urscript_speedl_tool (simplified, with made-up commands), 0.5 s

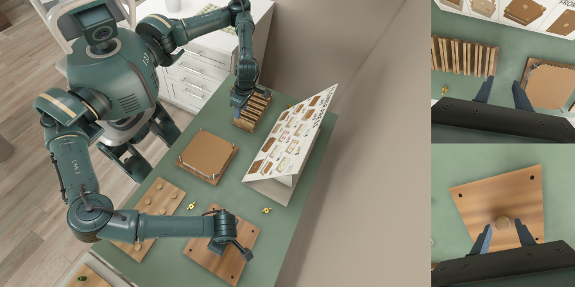R 16 783 108, 1 100 0, -49 1 -87, 49. L 94 695 575, 0 100 0, -55 0 -84, 40. Base. Camera 1680, -1 85 52, 100 1 0

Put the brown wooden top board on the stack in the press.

right: speedl(in_tool([-0.002, -0.002, 0.030, 0.00, 0.00, 0.00]), a=5)
right: rq_move(142)
left: speedl(in_tool([0.000, 0.000, 0.000, 0.00, 0.00, 0.00]), a=5)
left: rq_move(162)
set_base([0.000, 0.000, 0.000])
